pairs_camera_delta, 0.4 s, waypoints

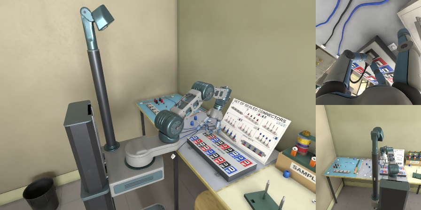R 354 175 1198, -31 93 22, 43 34 -84, 17, tips 0 -17 157, 105 0 152, 0 19 157, -104 0 153. Base. Camera 731, -5 -91 -40

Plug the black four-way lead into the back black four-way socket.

position x=+0 y=+2 z=+2 grip=-17 thumb thumb_x=+0 thumb_y=+16 thumb_z=-9 index index_x=+0 index_y=+0 index_z=+0 middle middle_x=+0 middle_y=-26 middle_z=-15 ring ring_x=-1 ring_y=+0 ring_z=-2 | base forward=+0 left=+0 turn_left=+0.0
